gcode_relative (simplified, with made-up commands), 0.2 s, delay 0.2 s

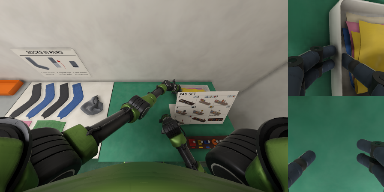R 291 -145 878, 0 0 -100, -100 4 0, 60, tips 0 -39 145, 12 38 147, -12 38 147. L 631 -318 836, 31 -38 -87, -13 -93 35, 3, tips 0 12 145, 12 -8 146, -12 -8 146. Base. Head 0 58. Camera 102 -2 1610, 53 0 -85, 0 -100 0

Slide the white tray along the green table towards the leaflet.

T1 G91 G1 X0.0 Y0.0 Z0.0 A0.0 B0.0 C0.0 S60.0
T2 G91 G1 X0.0 Y0.0 Z0.0 A0.0 B0.0 C0.0 S25.7
T2 M100 (thumb) 0.0 6.7 -0.1
T2 M100 (index) 0.0 -8.7 -0.1
T2 M100 (middle) 0.0 -8.7 -0.1
